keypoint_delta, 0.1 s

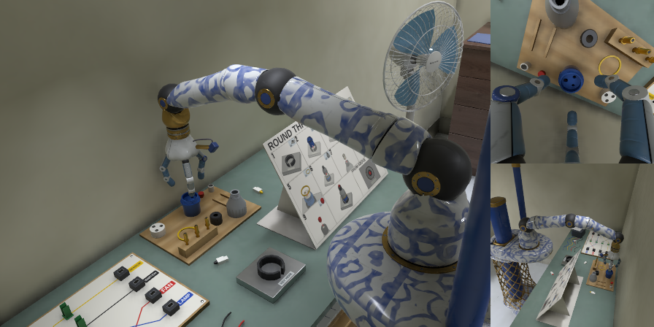R -216 683 1066, 1 100 -1, -68 0 -73, 78, tips 0 -47 146, 41 23 146, -41 23 146. Base. Camera 795, -4 51 86, 100 8 0

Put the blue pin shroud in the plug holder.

R501506500500500505494500498t500499500i500500500m500500500 B500500500
